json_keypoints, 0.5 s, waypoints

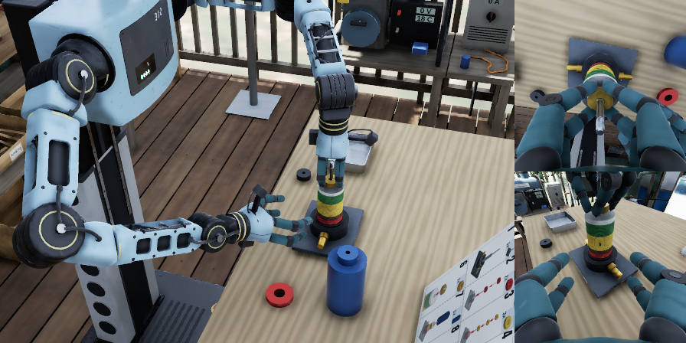R 439 -73 113, 51 78 -36, 83 -55 0, 74, tips 18 -45 131, 19 45 131, -19 45 131, -19 -45 131. L 503 22 160, 0 0 -100, 17 -99 0, 5, tips 20 10 130, 19 -11 131, -19 -12 130, -19 12 130. Base. Camera 739 -1009 1017, -29 73 -62, 94 34 -4
{"right": {"points": [377.4, -166.6, 156.9, 400.1, -47.5, 113.3, 478.3, -99.3, 113.3], "thumb": [18.4, -45.2, 131.0], "index": [18.6, 44.8, 131.2], "middle": [-18.6, 44.8, 131.1], "ring": [-18.6, -45.0, 131.3]}, "left": {"points": [502.4, 22.4, 279.5, 504.6, 10.0, 159.5, 500.5, 34.7, 159.5], "thumb": [19.6, 9.9, 130.1], "index": [18.6, -11.3, 130.5], "middle": [-18.6, -11.7, 130.3], "ring": [-18.6, 11.9, 130.4]}, "base": [0.0, 0.0, 0.000]}

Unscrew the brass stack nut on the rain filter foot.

{"right": {"points": [377.1, -166.7, 157.0, 399.6, -47.5, 113.4, 478.1, -99.6, 113.4], "index": [18.6, 45.6, 130.9], "middle": [-18.6, 45.2, 130.5], "ring": [-18.6, -45.4, 131.3]}, "left": {"points": [501.2, 22.2, 280.1, 496.9, -2.1, 160.1, 505.4, 46.6, 160.1], "thumb": [18.8, 24.0, 131.2], "index": [18.6, -23.0, 130.9], "middle": [-18.6, -23.9, 130.6], "ring": [-18.6, 22.2, 130.7]}, "base": [-0.1, -0.1, 0.000]}
